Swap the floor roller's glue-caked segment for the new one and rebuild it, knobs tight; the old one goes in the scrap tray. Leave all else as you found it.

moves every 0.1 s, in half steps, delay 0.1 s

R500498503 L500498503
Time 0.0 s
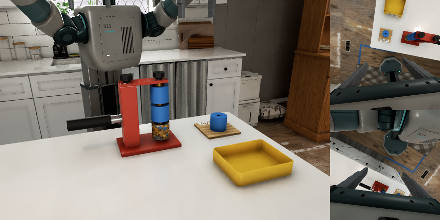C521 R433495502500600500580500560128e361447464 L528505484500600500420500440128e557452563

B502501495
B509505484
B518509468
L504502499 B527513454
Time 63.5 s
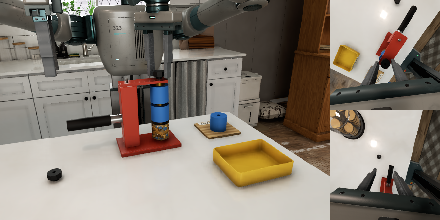C521 R432533402500600500471500596063e361486445 L495544433500600500418500557046e570486473

hold
hold
hold
L501500502500494500460
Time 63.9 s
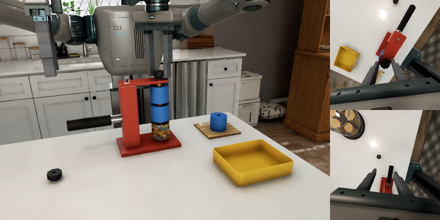C521 R432533402500600500471500596063e361486445 L495544434500600500418500558046e570486473

L500500503500480500460
L501498502500442500467
L501498502500402500500e497478505
L501498502500372500500
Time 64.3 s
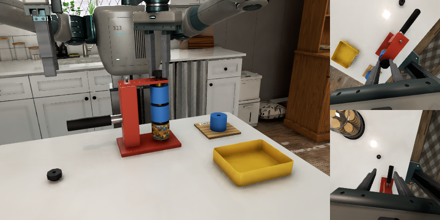C521 R432533402500600500471500596063e361486445 L495544434500600500409500541032e570486473

L501498502500360500500
L503498500500356500500e495468509
L504498502500356500500
L504498502500356500500
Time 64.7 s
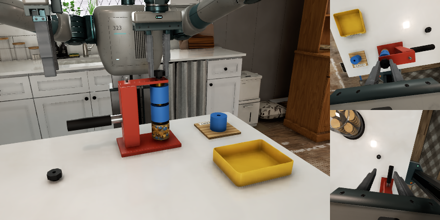C521 R432533402500600500471500596063e361486445 L495544434500600500407500464032e569481475

L504498502500356500500e492464512
L504498502500356500500
L504498502500356500500
L505498503500356500500
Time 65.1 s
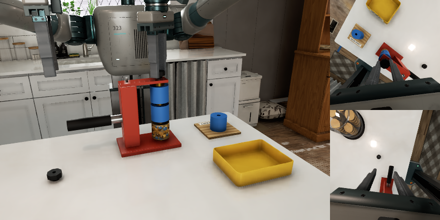C521 R431533402500600500471500596063e361486445 L494544433500600500464500407032e568474477

L505498503500356500500e486460514
L505498503500354500500
L505498503500354500500
L505498503500356500500e480458513
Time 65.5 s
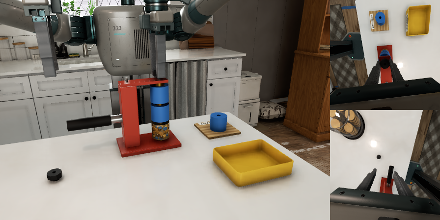C521 R431533402500600500471500596063e361486445 L494544433500600500546500411032e566468479

L505498506500356500500
L505498506500356500500
L505498506500356500500e472454517
L505498506500356500500e468452518
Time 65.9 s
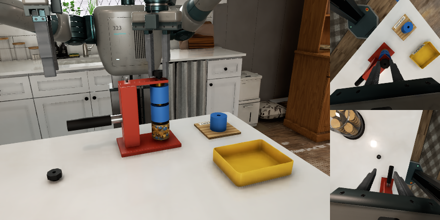C521 R432533402500600500471500596063e361486445 L495544433500600500597500474032e563460482

L503498507500356500500e464452519
L502498506500356500500e461454518
L502498506500356500500
L502498506500356500500
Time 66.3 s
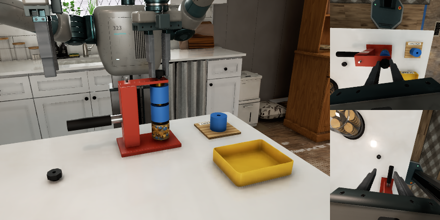C521 R432533402500600500471500596063e361486445 L495544433500600500584500554032e558451486

L502498506500356500500e448452521
L502498506500356500500
L501498504500362500500
L501498504500402500500
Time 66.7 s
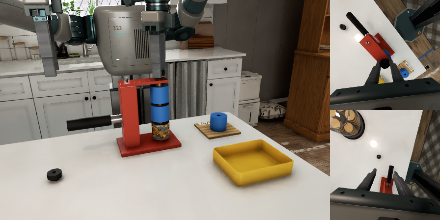C521 R432533402500600500471500596063e361486445 L495544433500600500516500599032e550443490

L501498504500446500500
hold
hold
hold
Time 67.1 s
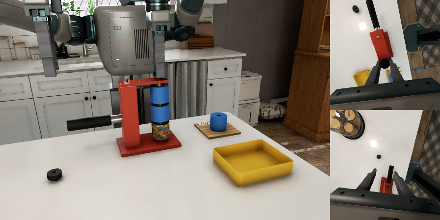C521 R432533402500600500471500596063e361486445 L495544433500600500483500599032e544439493

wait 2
L501498504500508500514
L501498504500520500500
L501498504500558500500e544540475
L501498502500596500500
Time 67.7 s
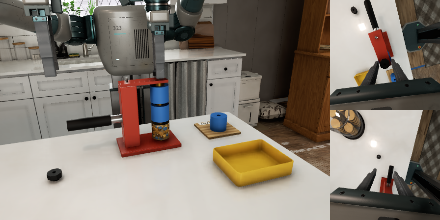C521 R432533402500600500471500596063e361486445 L495543434500600500490500599046e545439493

L503500500500622500500
L504500499500632500500
L502498503500636500500
L501498504500638500500
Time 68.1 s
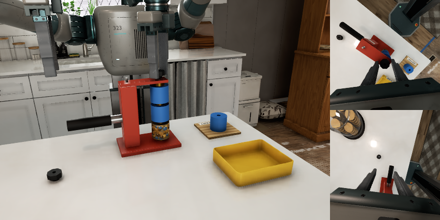C521 R432533402500600500471500596063e361486445 L495544433501600500555500583046e554447488

L501498504500638500500
L502500503500638500500
L501498502501638502500e528552478
L501498502501638502500
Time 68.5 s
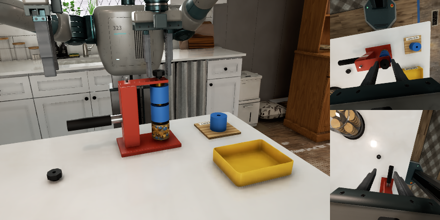C521 R432533402500600500471500596063e361486445 L495544434501600500598499517046e561456484

L501498502500638500500
L501500504500638500500
L501500504500638500500e518546481
L502498503500638500500
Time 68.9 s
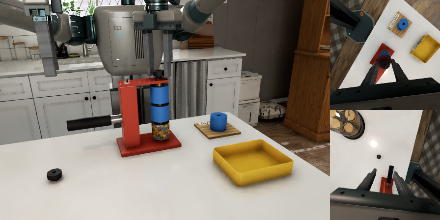C521 R432533402500600500471500596063e361486445 L495544433500600500581500441046e565464481

L501498502500638500500
L501500502500640500500e510542484
L500500503500640500500
L501498504500638500500
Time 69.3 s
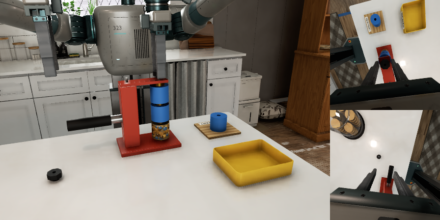C521 R432533402500600500471500596063e361486445 L495544433500600500513500401046e568471478

L501498504500638500500
L502498503500638500500e504536486
L501500502500638500500
L501498502500634500500
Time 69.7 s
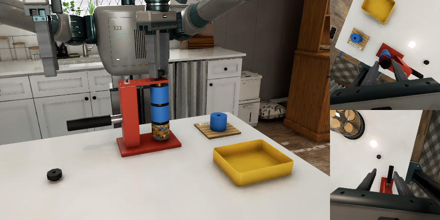C521 R432533402500600500471500596063e361486445 L495544433500600500437500422046e569478476

L500498503500616500500e498518491
L501498502500592500500
L502498503500556500500
L501498504500528500500
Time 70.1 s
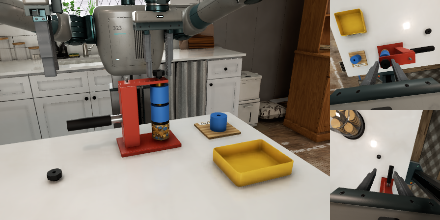C521 R432533402500600500471500596063e361486445 L495544433500600500402500479046e570481475

hold
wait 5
L500498503
hold
hold
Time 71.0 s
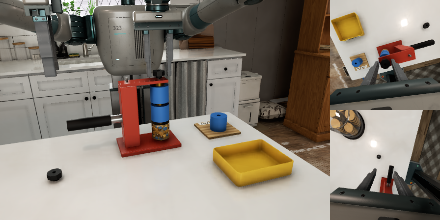C521 R432533402500600500471500596063e361486445 L495544434500600500401500483046e570481475

L500498503500492500460
L501498502500480500460
L502498503500442500467e494486502
L502498503500402500500
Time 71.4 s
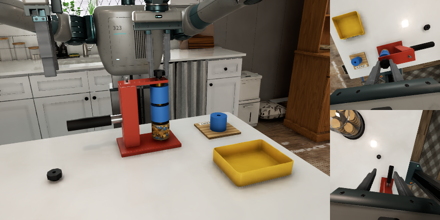C521 R432533402500600500471500596063e361486445 L495543433500600500403500476033e569481474

L502498503500374500500
L502498503500360500500e490466510
L502498503500358500500
L502498503500356500500
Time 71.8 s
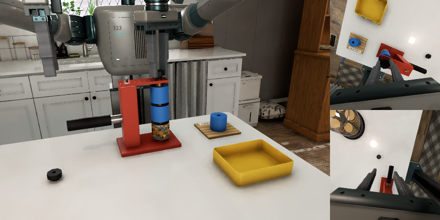C521 R432533402500600500471500596063e361486445 L495543433500600500442500419033e569477476

L502498503500356500500e486462511
L502498503500356500500
L502498503500356500500
L502498503500356500500e482460512
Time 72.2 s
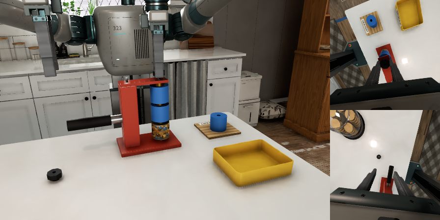C521 R432533402500600500471500596063e361486445 L495543433500600500522500402033e567470479

L502498503500356500500
L501498504500356500500
L502498506500358500500e474456516
L502498506500358500500
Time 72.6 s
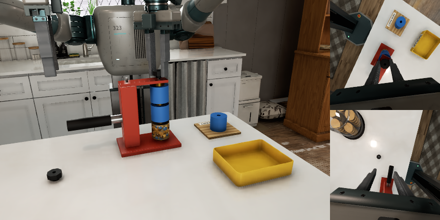C521 R432533402500600500471500596063e361486445 L495543433500600500587500451033e564462481

L502498506500358500500
L501498504500356500500e465454517
L501498504500356500500
L501498504498358501500
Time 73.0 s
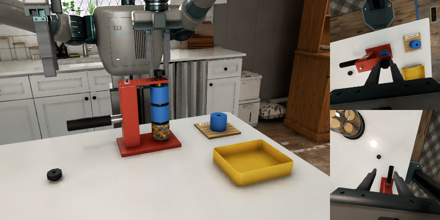C521 R432533402500600500471500596063e361486445 L495543433500600500595500531033e559454485

L501498504498370501500e459456520
L501496504500388500500
L501494504500426500500
hold
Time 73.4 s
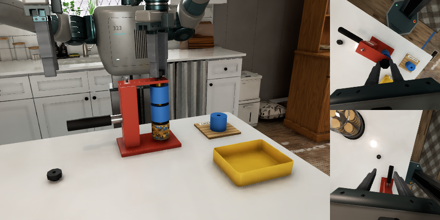C521 R432533402500600500471500596063e361486445 L495543433500600500550500587033e553446489

L501494504
hold
hold
hold
R524500517 L499472506500498500500
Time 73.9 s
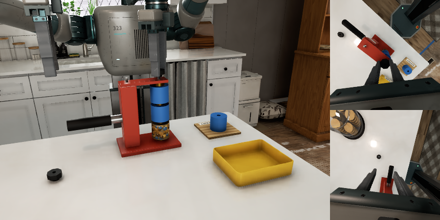C521 R432533402500600500471500596063e361486445 L495543433500600500541500591033e551444490

R549502533 L506450508500496500500
R582506552 L534440504498488501500
R605506564 L569450496498482501500
R620508570e579490478 L602476487500478500500e574522515
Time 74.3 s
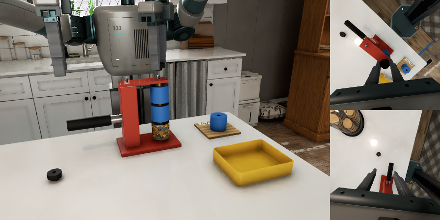C521 R438533406500600500471500596063e365485444 L496537434501600500539500592033e552442493

R626510571e586486480 L624500483501478502500e596550505
R626512571 L632520479500478500500e604566502
R624512572 L632532479500478500500e596564505
R621510575 L624548483499478498500e589572503
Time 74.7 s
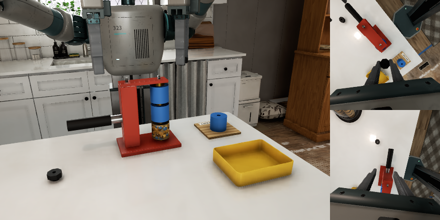C521 R458535416499600500471500596063e379483440 L514535430499600500527500596033e567447495

R614508573 L614566486499476498500e581576499
R596508562 L597588489499476498500e574590490
R573506547 L578606489499476498500e559586484
R542504528 L557620491500476500500e544584478
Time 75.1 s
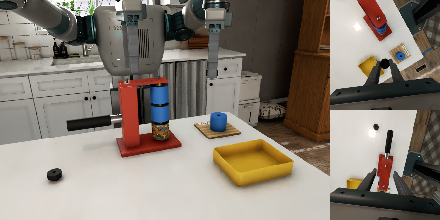C521 R478537428499600500471500596063e395481438 L534545427499600500513500599033e582459496

L539626494500478500500e538590474
L529630498500478500500e530590473
L524632498499478498500
L526632497499480498500e520592474
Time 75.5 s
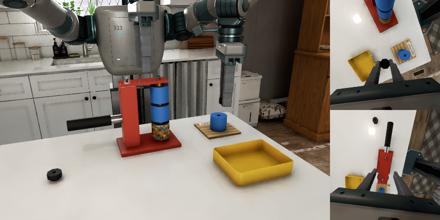C521 R484538431499600500471500596063e400480438 L543567425499600500500500600033e589474493

L524628498499480498500e520596477
L517610499
L508586501498492501500
L503558500
